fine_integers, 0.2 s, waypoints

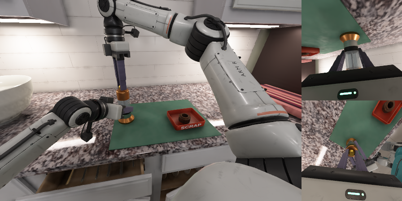R 521 -289 183, 0 0 -100, -97 22 0, 25. L 522 -290 69, 39 -78 -50, 89 45 0, 52. Base. Head -46 29. Camera 133 -65 350, 61 -63 -48, -72 -70 0
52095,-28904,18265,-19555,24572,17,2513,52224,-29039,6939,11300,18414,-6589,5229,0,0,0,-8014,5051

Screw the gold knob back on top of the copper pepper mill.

52119,-28920,18289,-12655,28738,12,0,52273,-29038,6762,11289,18460,-6606,4041,5,-3,-1,-8006,5051
